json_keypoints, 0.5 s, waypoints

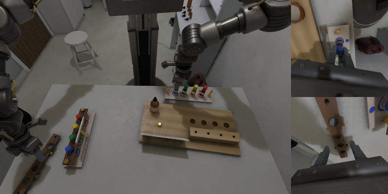R 671 -521 68, 31 -13 -94, 39 92 1, 62. L 393 140 89, 0 0 -100, -85 52 0, 19. Base. Camera 819 -66 666, -54 4 -84, 10 100 -1
{"right": {"points": [633.7, -506.1, 181.5, 655.2, -558.9, 68.2, 686.9, -483.4, 68.7]}, "left": {"points": [392.6, 139.6, 208.7, 376.0, 150.0, 88.7, 409.3, 129.5, 88.7]}, "base": [0.0, 0.0, 0.000]}

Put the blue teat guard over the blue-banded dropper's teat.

{"right": {"points": [633.7, -506.9, 174.2, 655.6, -560.1, 61.2, 687.1, -484.5, 61.4]}, "left": {"points": [392.1, 140.0, 207.6, 383.9, 145.0, 87.6, 401.0, 134.5, 87.7]}}
